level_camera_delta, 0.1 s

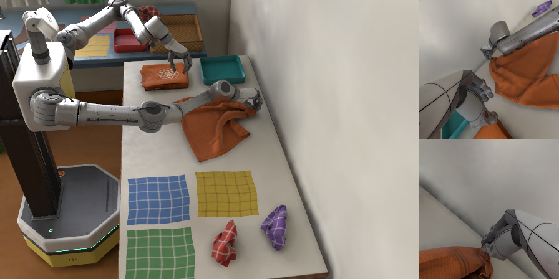R 237 1245 1592, 39 91 13, 87 -41 27, 0, tips 17 40 135, 25 53 135, 8 54 137, -11 51 131. L -123 1144 1737, 0 100 0, -98 0 21, 33, tips 15 -26 134, 25 -75 136, 7 -75 135, -11 -75 131. Base. Camera 1288, 1 68 74, 100 -2 0

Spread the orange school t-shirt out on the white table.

R499499500t507548472i492473485m496483490r500501501 L500500500500500500501t500500500i500500500m500500500r500500500 B500500500
